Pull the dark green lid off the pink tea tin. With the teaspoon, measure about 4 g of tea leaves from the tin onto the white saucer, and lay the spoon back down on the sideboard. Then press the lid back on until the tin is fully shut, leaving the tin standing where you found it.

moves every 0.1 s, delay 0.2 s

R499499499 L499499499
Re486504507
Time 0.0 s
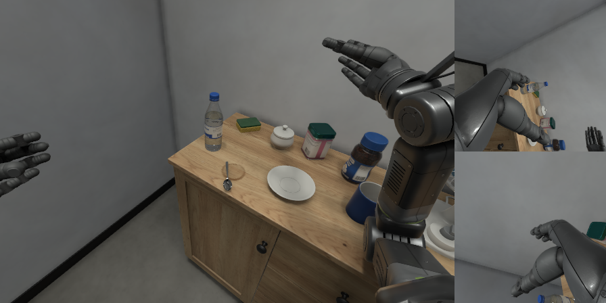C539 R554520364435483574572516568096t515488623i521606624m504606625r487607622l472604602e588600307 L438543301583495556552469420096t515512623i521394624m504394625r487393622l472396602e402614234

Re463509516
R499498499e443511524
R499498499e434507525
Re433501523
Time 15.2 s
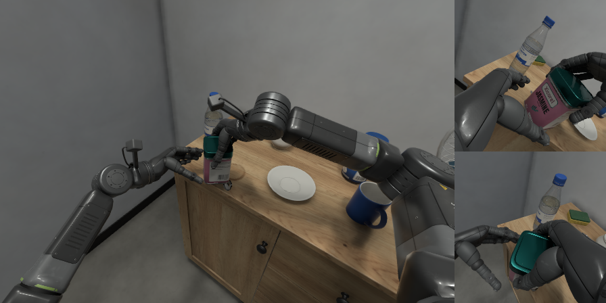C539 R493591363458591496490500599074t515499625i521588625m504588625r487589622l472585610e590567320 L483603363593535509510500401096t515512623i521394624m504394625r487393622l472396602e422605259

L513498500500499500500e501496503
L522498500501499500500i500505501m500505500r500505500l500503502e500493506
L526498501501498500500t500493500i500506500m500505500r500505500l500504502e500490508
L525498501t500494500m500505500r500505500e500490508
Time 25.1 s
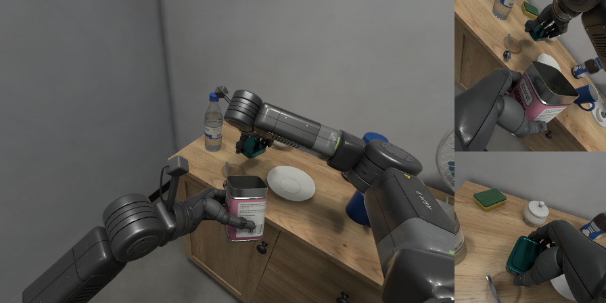C539 R522601388489597524582495557076t515502626i521594628m504593626r487593621l473593608e577568327 L511594318593537497511463408066t518493624i520411625m503412625r487412622l472415609e414607254

R517516514501521499500
R517517514502521499500
R516517513502520500500
R515516512502518500500e487504503
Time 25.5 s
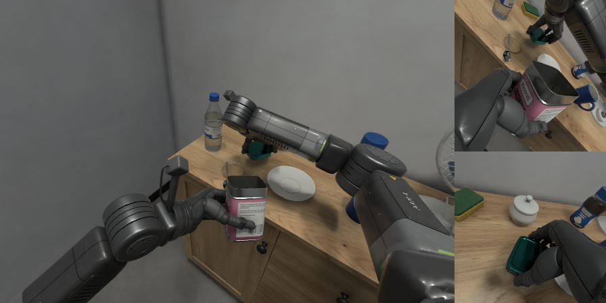C539 R529607393496596526593494536076t515502626i521594628m504593626r487593621l473593608e573571328 L511594318593537497511463408066t518493624i520411625m503412625r487412622l472415609e414607254

R512515509501514499500 L500498498
R508514506501510499500
R505514503501506500500
R502512501
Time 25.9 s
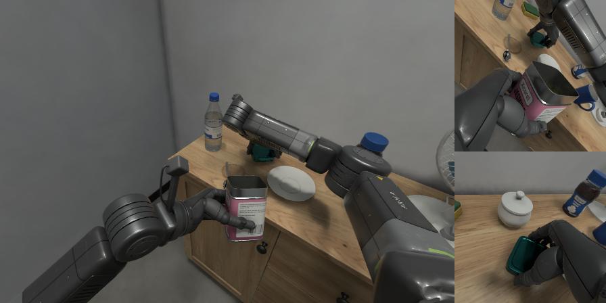C539 R535615398503596528599493513076t515502626i521594628m504593626r487593621l473593608e567573329 L511594317593537497511463408066t518493625i520411625m503412625r487412622l472415609e414607254

R501510499
R500507499
hold
R499501499
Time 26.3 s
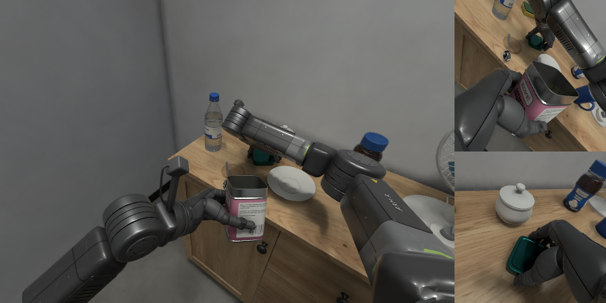C539 R536620398503596529599494510076t515502626i521594628m504593626r487593621l473593608e566576329 L511594317593537497511463408066t518493625i520411625m503412625r487412622l472415609e414607254

Rr500497501
hold
hold
Rr500493500
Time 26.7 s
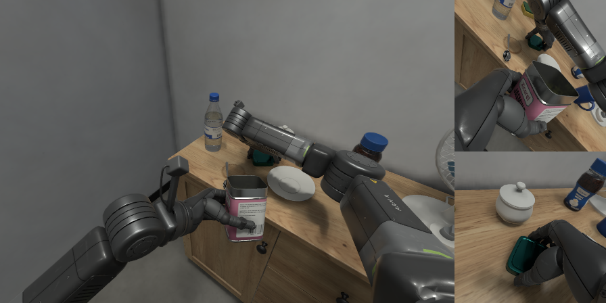C539 R535620399503596529599494510076t515502626i521594628m504593626r487593622l473593608e566576329 L511594318593537497511463408066t518493625i520411625m503412625r487412622l472415609e414607254

Rt501526500i499489502m501491500r500496500
Rt500506501i500498501m500498500r500499500l500501500
Rt500499500i500501500m500501500r500501500
Ri500502500m500502500r500502500l500501499
